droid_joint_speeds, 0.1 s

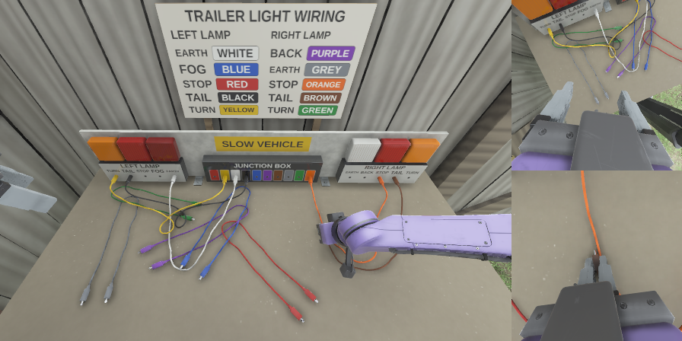R joints 113 59 42 132 -118 -60 96, 459 -199 21, 50 9 -86, 18 -98 1, 12. L joints 151 102 68 121 -25 -134 45, 376 404 302, 32 -20 -93, -54 -84 0, 80. Torso joints 743. Base. Head 0 46. Camera 130 1 620, 69 1 -72, 1 -100 0

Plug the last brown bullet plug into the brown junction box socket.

[0.32, -0.07, 0.14, 0.06, 0.56, -0.21, -0.06, 1.00, 0.00, 0.02, 0.01, 0.02, 0.01, -0.02, 0.01, 0.15, 0.002, 0.000, 0.000, 0.00, 0.00, 0.00]
